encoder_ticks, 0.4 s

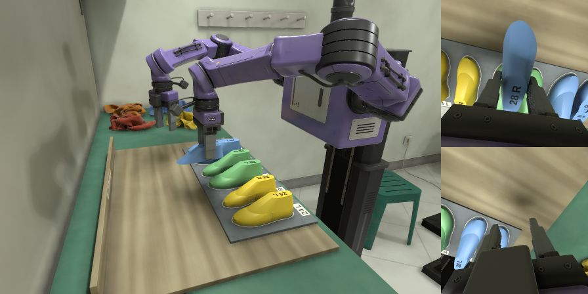R joints 114 32 65 80 -37 -99 36, 576 -171 957, -1 1 -100, 60 -80 -1, 52. L joints 117 25 65 96 -40 -91 -87, 494 64 946, 0 0 -100, 6 -100 0, 44. Torso joints 695. Base. Camera 676 737 1249, -29 -88 -38, -95 31 1
3340,2409,2783,2960,1624,926,2456,52,3378,2329,2793,3140,1594,1015,1060,44,695,0,0,2048

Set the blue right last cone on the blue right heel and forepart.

3313,2415,2796,2889,1612,905,2351,52,3382,2094,2844,3092,1629,1059,1200,34,696,0,0,2048
